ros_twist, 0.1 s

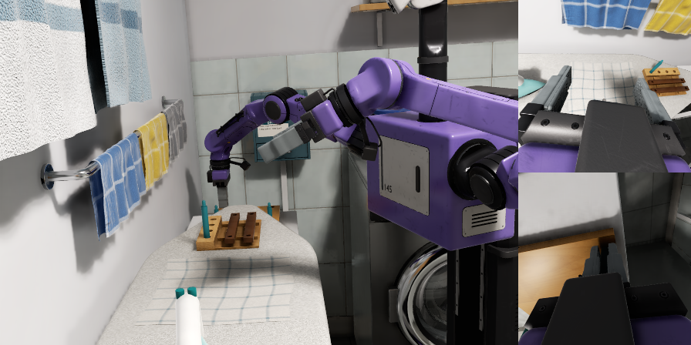R 339 -765 50, 0 0 -100, -39 -92 0, 13. L 500 190 420, 72 -51 -47, -57 -82 0, 94. Base. Camera 852 1120 612, -32 -92 -23, -94 34 -7

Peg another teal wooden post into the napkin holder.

right_twist: {linear: {x: 0.000, y: 0.001, z: -0.018}, angular: {x: 0.00, y: 0.00, z: 0.00}}
right_gripper: {position: 0.000}
left_twist: {linear: {x: 0.000, y: 0.000, z: 0.000}, angular: {x: 0.00, y: 0.00, z: 0.00}}
left_gripper: {position: 0.094}
cmd_vel: {linear: {x: 0.000, y: 0.000}, angular: {z: 0.00}}
